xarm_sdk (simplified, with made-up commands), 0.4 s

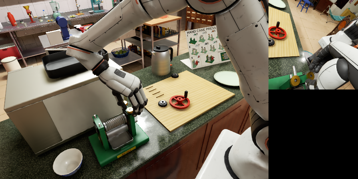R 506 62 194, -2 0 -100, -87 -50 1, 31, tips 21 40 177, 30 93 178, 5 93 178, -18 93 173, -39 96 155. Base. Camera 124 412 626, 58 -59 -56, -75 -66 -9
arm.set_servo_cartesian([506.1, 61.9, 193.7, 179.2, 0.4, -59.9])
arm.set_gripper_position(195)
arm.move_thumb(21.2, 40.2, 176.5)
arm.move_index(30.0, 92.7, 178.2)
arm.move_middle(5.5, 93.0, 177.8)
arm.move_ring(-17.5, 93.5, 172.6)
arm.move_little(-39.3, 96.3, 155.0)
base.move(0.0, 0.0, 0.0)

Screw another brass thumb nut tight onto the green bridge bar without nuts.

arm.set_servo_cartesian([522.2, 37.2, 230.8, 179.1, 3.9, -44.2])
arm.set_gripper_position(219)
arm.move_thumb(21.2, 37.8, 176.5)
arm.move_index(30.0, 94.2, 178.2)
arm.move_middle(6.2, 94.6, 177.8)
arm.move_ring(-17.5, 95.7, 172.6)
arm.move_little(-39.3, 98.5, 155.0)
base.move(0.0, 0.2, 0.0)
